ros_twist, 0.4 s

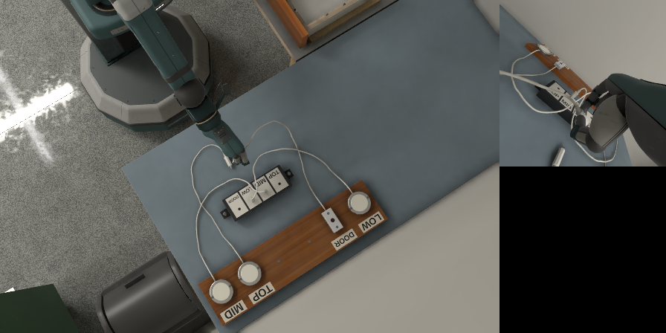R 686 48 86, 34 3 -94, 94 3 34, 2, tips 18 34 106, 19 57 108, 7 45 62. Camera 898 -62 1394, -13 9 -99, 55 83 0

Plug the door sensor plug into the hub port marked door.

twist: {linear: {x: 0.044, y: -0.073, z: 0.012}, angular: {x: 0.53, y: -0.07, z: -0.49}}
gripper: {position: 0.000}
thumb: {thumb_x: 0.000, thumb_y: 0.000, thumb_z: 0.000}
index: {index_x: 0.000, index_y: 0.000, index_z: 0.000}
middle: {middle_x: 0.000, middle_y: 0.000, middle_z: 0.000}
